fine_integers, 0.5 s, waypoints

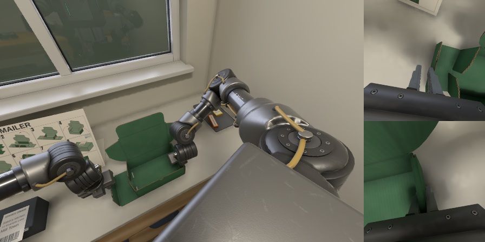R 420 -315 792, 43 -12 -90, -27 -96 0, 10. L 494 8 844, 23 -6 -97, -25 -97 0, 16. Base. Camera 105 -53 1471, 51 -49 -71, -69 -72 0
42022,-31532,79236,29718,-4055,6937,952,49389,771,84385,30679,-3950,3731,1616,0,0,0

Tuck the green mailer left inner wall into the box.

42392,-31573,78149,29495,-3828,7878,905,49999,-523,81777,30430,-3931,4729,4416,6,-1,8
